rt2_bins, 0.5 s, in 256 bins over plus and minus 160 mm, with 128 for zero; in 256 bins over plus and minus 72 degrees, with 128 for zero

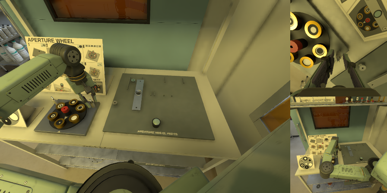R 688 18 863, 0 0 -100, 26 -97 0, 26. Base. Camera 226 -38 1309, 59 -32 -74, -48 -88 0

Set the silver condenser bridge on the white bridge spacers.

0 125 101 170 128 128 123 136 128 128 128
